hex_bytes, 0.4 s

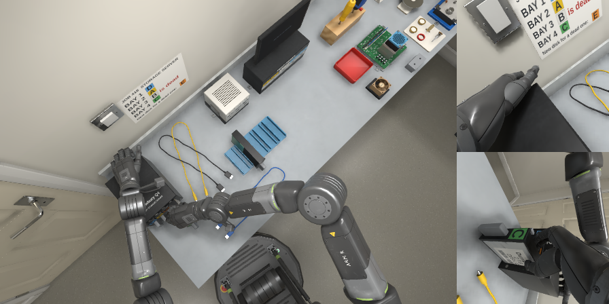R -174 963 19, -44 79 42, -72 -4 -69, 22, tips 15 31 124, 24 68 125, 7 68 125, -10 43 56, -22 42 51. L -331 961 178, -4 94 33, 50 31 -81, 0, tips 65 -96 80, 23 -80 105, 5 -84 111, -13 -78 106, -32 -68 91. Base. Camera 1069, 0 97 23, 100 0 0

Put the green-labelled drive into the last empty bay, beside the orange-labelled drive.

7DE829815800800800B5380877D81F80885F80E8068618168008008008008008008028037FC800800800FFF800800800800800800800800800800800800800800800800800800
